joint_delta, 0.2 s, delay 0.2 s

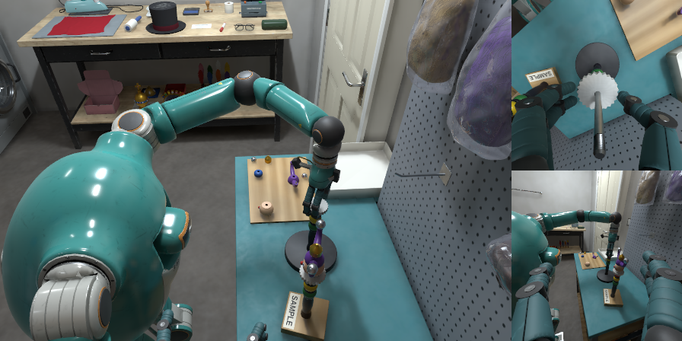R joints 15 46 62 127 -43 89 -120, 266 -306 411, 32 95 -7, 94 -31 13, 126, tips 0 -75 146, 12 74 147, -12 74 147. L joints 107 50 -76 87 -80 91 115, 524 109 224, 1 -1 -100, 58 82 0, 59, tips 0 39 146, 12 -38 146, -12 -37 147. Torso joints 456. Base. Camera 323 -564 934, 4 76 -65, 100 -6 -1

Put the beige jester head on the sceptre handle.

L500505501507501501502507t500503500i500498500m500496500 B500500500
